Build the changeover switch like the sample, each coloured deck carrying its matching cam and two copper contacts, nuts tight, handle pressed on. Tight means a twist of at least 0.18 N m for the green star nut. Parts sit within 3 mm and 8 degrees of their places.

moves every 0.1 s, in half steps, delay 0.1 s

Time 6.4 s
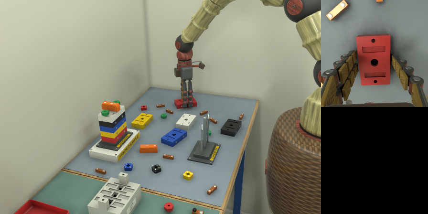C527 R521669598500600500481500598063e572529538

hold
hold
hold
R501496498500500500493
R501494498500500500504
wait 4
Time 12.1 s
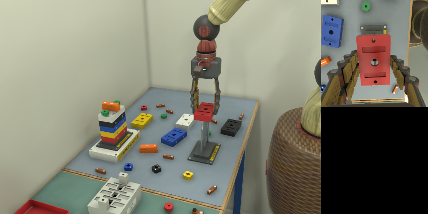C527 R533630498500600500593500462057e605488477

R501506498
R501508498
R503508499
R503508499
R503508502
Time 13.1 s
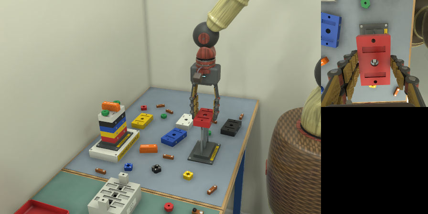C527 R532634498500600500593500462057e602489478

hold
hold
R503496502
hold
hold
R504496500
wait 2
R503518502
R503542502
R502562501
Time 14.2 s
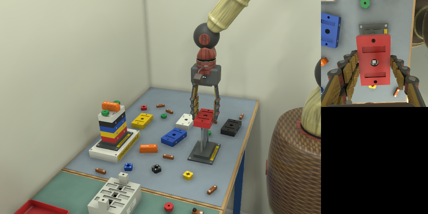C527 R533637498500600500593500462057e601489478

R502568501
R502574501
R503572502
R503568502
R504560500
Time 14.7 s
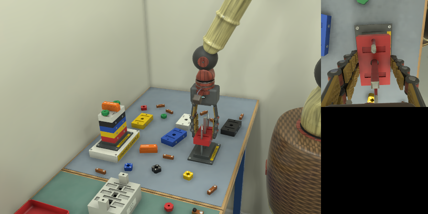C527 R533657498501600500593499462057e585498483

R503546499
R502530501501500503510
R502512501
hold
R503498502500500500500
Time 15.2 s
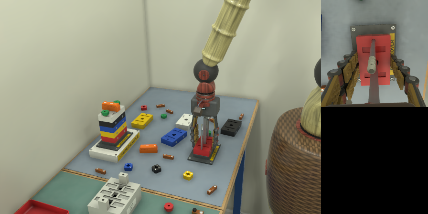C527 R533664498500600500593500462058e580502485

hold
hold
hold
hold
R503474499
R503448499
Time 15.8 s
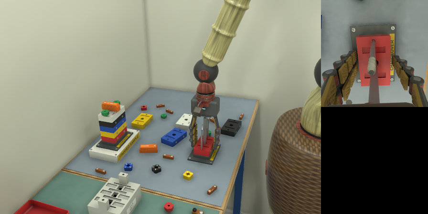C527 R533664498500600500593500462067e580502485

R502414501
R503394502
R503380502
R501380503500500500478
R495400511
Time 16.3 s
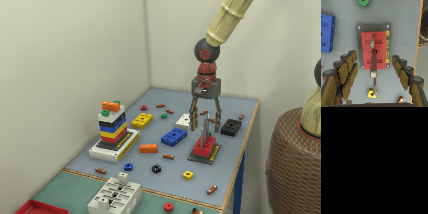C527 R533641498499600500593501462067e600490479

R485424526
R467450555499502497500
R450468582499506497500
R437490602498508499500
R431502610500508500500
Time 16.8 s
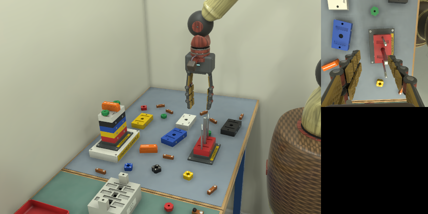C527 R525626509500600500592500460045e597489483

R432512613502510501500
R433518611502510501500
R433524611502512501500
R431528610503512502500
R431534610503512502500
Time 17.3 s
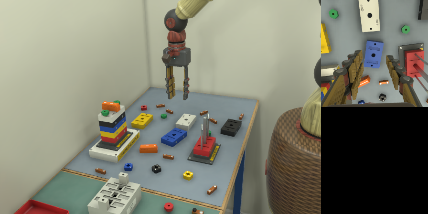C527 R507631537501600499588499452045e578500499

R432536609503512502500
R432538609502512501500
R432540606502512501500
R432544606503512502500
R434546603503512502500
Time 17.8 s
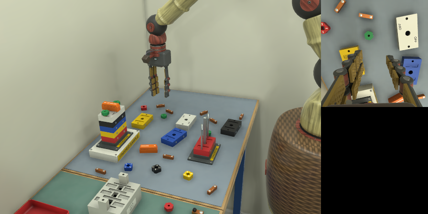C527 R489641564501600498582498443045e561518517

R435550601503510502500
R437554597503508502500
R446556584
R456554564502504504500
R473544538
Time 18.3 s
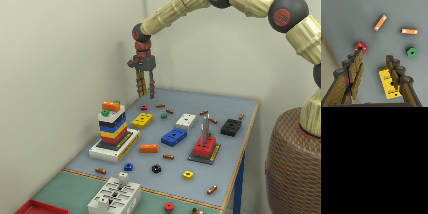C527 R474655589501600499578498438045e549543532

R487532516
R496516502
hold
hold
hold
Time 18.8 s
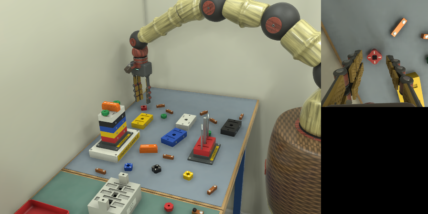C527 R471662592500600500578500437045e548548534

hold
hold
R500496496
R500494493
hold
hold
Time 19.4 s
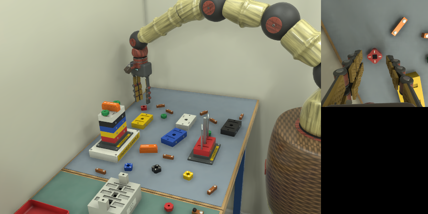C527 R470662592500600500578500437045e548548534

hold
R502512497
R500526496
R502534494
R502528497501500498483
R502522497
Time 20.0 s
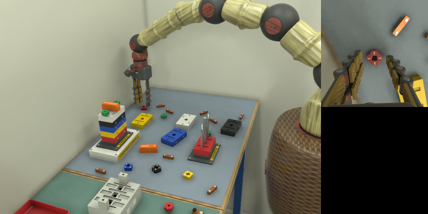C527 R470666592500600500578500437045e547550534

R502514497
R502506497
hold
hold
hold
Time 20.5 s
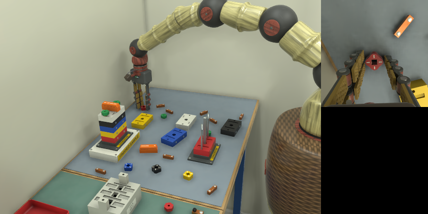C527 R470670592500600500578500437033e546553535

hold
hold
R501496498500500500493
R501496498500500500504
hold
hold
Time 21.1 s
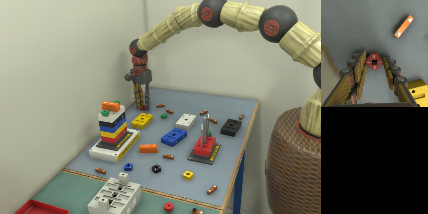C527 R470670592501600500578500437032e546553535

R504476493500500500490
R509454487500498500500
R523430465
R539424439500496500500
R552422419500494500500
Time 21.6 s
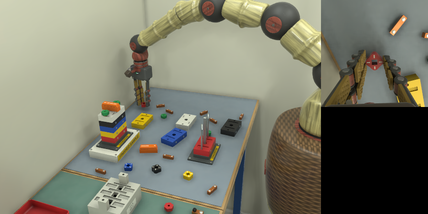C527 R472664589500600500578500438032e548546532

R560428408500492500500
R564436401498492499500
R565442399497490498500
R565446399498488496500
R566448397499488497500
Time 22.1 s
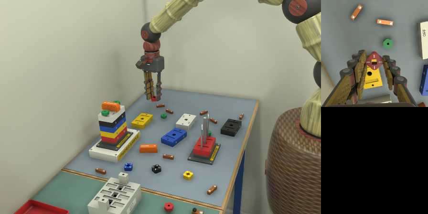C527 R488646565499600501583501444031e563515514

R568450394499490497500
R571452394498490499500
R570456395497488498500
R570458395497488498500
R568460394499488497500
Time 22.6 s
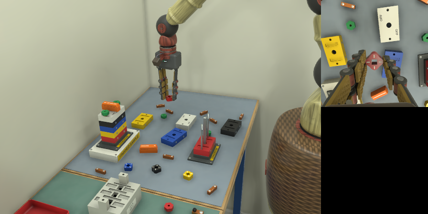C527 R505635539499600501588501452031e580499497

R568462394499490497500
R572466392499490497500
R571470394497492498500
R570476395497492498500
R566482402497494498500
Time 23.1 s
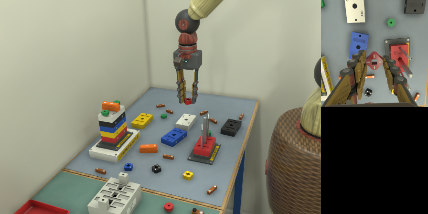C527 R522626513500600501591501459031e599489482

R554496420498496499500
R541508441
R522520466
R510524488
R503516499
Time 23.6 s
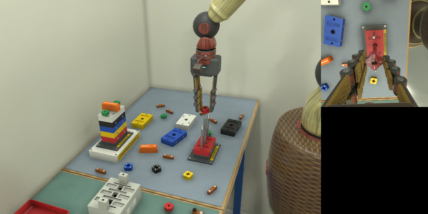C527 R533628497500600501592500462031e606488477

hold
hold
hold
hold
hold
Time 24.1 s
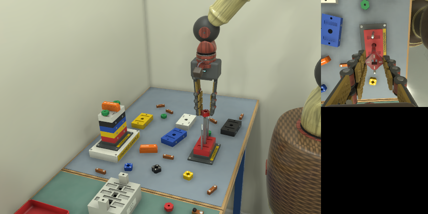C527 R533630497501600501592500462031e606488477

hold
hold
R502496504
R503498507
hold
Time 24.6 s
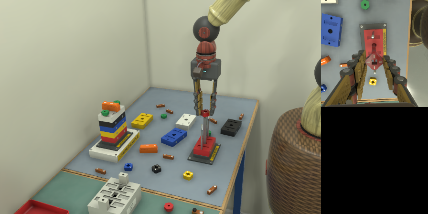C527 R533630498501600501592500462031e605488477

R503498502
hold
hold
hold
R502500501500498500500
R502506501500496500500
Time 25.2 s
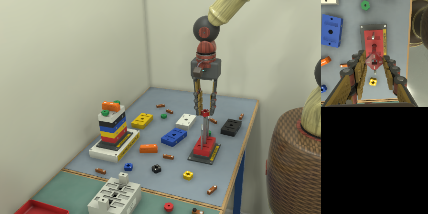C527 R533630498501600501592500462031e605488477

R503510499
R503510499500498500500
R503510499
R502510501
hold
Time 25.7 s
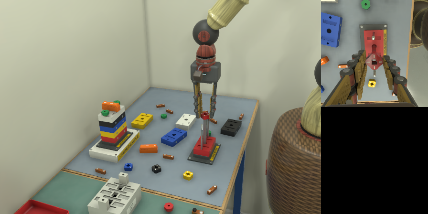C527 R533633498501600501593499464031e603489478

hold
hold
hold
R503516502
R502536501
R502556501
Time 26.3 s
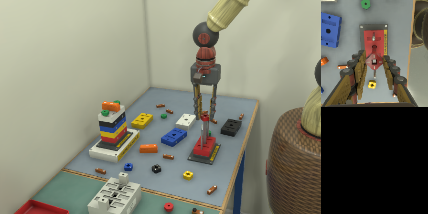C527 R533636498501600501593499464031e602489478

R502562501
R503564502
R503564502
R502558501
R503550499
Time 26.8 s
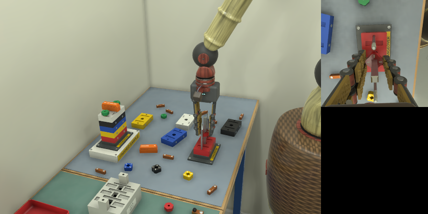C527 R533653498501600501593499464031e588497482

R503536499
R503524502499500502511
R503510502
hold
hold
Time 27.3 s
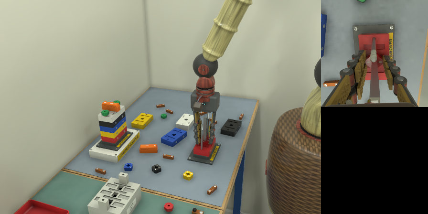C527 R533659498500600500593500464033e584500483

hold
R502498501
hold
hold
hold
R504474500
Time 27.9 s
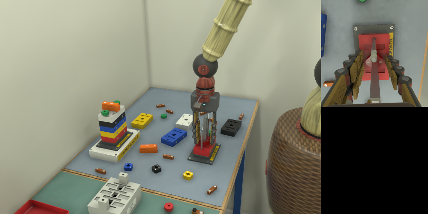C527 R533659498501600500593500464042e584500484

R504450500
R502414501
R502396501500500500510
R502386501
R499396502
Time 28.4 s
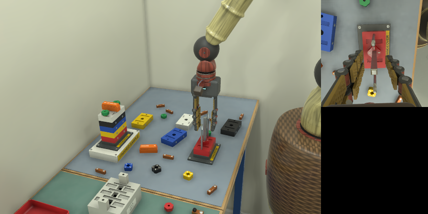C527 R533640498500600501593500464042e599491479

R482418498
R459444493
R425476483
R403506478
R393540474500498500500
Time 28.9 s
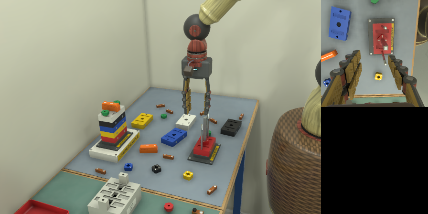C527 R519629495501600501593500464052e596490478

R399566475499498502500
R416590479
R434602484498498503500
R459602490
R479590496
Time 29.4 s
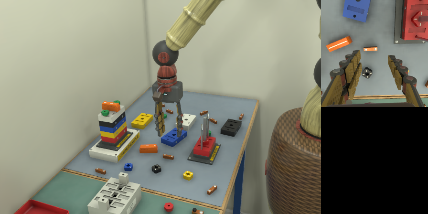C527 R499651489502600500594499465052e569504480

R494568498
R500546500
R502522501
hold
hold
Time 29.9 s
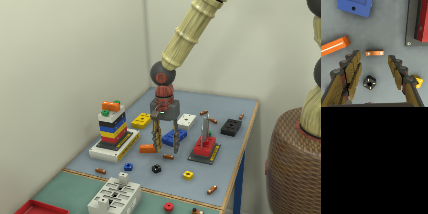C527 R498662489500600500594500465052e563510481

hold
R504512500
R506524499
R506532499
R503526499500500500483
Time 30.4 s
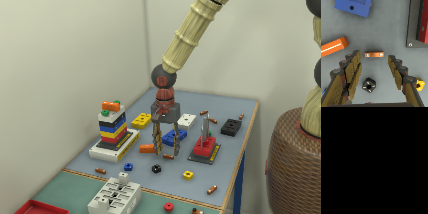C527 R498666489500600500594500465052e561512481

R503520502
R503512502
R503506502
hold
hold
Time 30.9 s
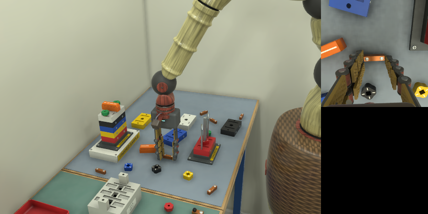C527 R498669489500600500594500465039e559514481

R503474499499500502490
R504450500499500502490
R505414503500500500490
R515392507
R528376511500502500500
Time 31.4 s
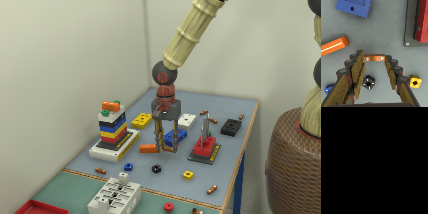C527 R499659489500600500594500465038e564509481

R547376516
R569386526
R585400534499502497500
R604424538
R610446543500502496500
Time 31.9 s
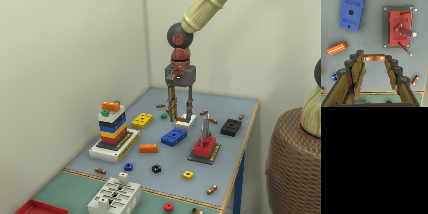C527 R516630495499600499593501464038e594491479

R605478539
R590508534502502497500
R560540522
R528564511
R509590504
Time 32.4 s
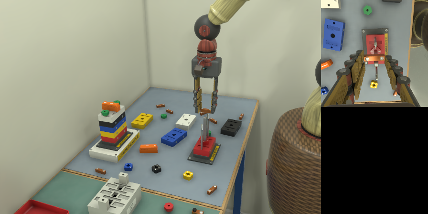C527 R534634502500600500593500463038e603489479

R503602502500500500500
R504594500
R504574500
R504550500
R504532500
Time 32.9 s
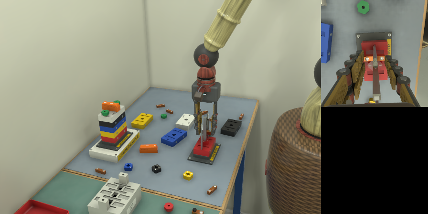C527 R534654502501600500593499462038e589496484

R502514501
R502502501
hold
hold
R502500501
R503504499
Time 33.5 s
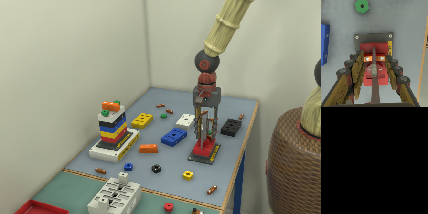C527 R534657502501600500593500462038e586499485

R503508499
R503508499
R502506501
hold
hold
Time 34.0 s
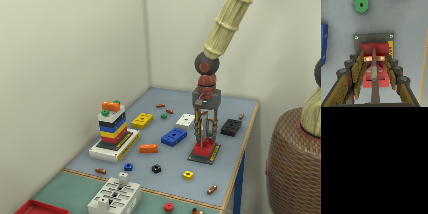C527 R534659502501600500593500462038e585500486

hold
R504498500499500502510
hold
hold
hold
hold
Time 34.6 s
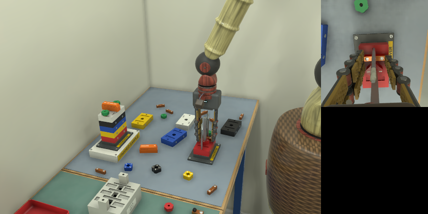C527 R534660502500600500593500462039e585500486

hold
hold
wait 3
R502474501
R502448501500500500503
R502420504
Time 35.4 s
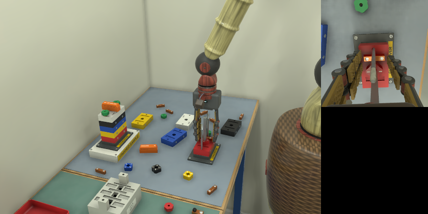C527 R535659502500600500593500462048e586499486

R507410512
R512420534
R519442560499502497500
R527474594499510497500
R534500617499522497500
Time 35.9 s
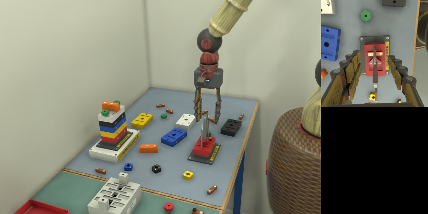C527 R537640510500600499592500462052e600491484

R540524630500540500500
R541540629501554498500
R540550626503562499500
R537558616503560499500
R533564600503548499500
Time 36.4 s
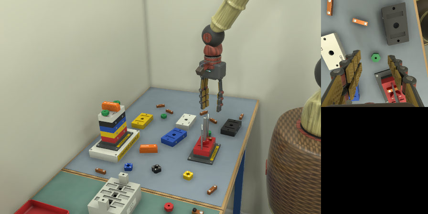C527 R545648541500600498570499429052e594497502

R526564578503532499500
R516554549504516500500
R509540523504506500500
R505522503
hold
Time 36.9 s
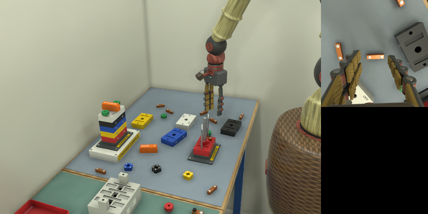C527 R549661556500600499555499417052e590505513

hold
hold
hold
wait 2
R500496496
hold
